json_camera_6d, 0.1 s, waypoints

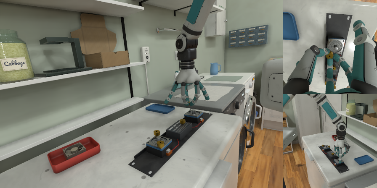R 210 36 700, 10 97 24, -3 24 -97, 16, tips 0 -15 145, 93 -30 143, 9 13 146, -10 14 146, -95 -31 143. Base. Camera 313, -11 -96 -24
{"arm": {"position": [0.210, 0.036, 0.700], "rotation": [0.994, -0.094, -0.053, -0.029, 0.243, -0.970], "gripper": 0.016, "thumb": [0.000, -0.015, 0.145], "index": [0.093, -0.030, 0.143], "middle": [0.009, 0.013, 0.146], "ring": [-0.010, 0.014, 0.146], "little": [-0.095, -0.031, 0.143]}, "base": [0.000, 0.000, 0.000]}

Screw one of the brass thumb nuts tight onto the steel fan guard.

{"arm": {"position": [0.224, 0.034, 0.722], "rotation": [0.973, -0.149, 0.174, 0.204, 0.212, -0.956], "gripper": 0.002, "thumb": [0.000, -0.002, 0.138], "index": [0.090, -0.029, 0.144], "middle": [0.002, 0.002, 0.139], "ring": [-0.002, 0.004, 0.139], "little": [-0.100, -0.032, 0.140]}, "base": [0.000, 0.000, 0.000]}
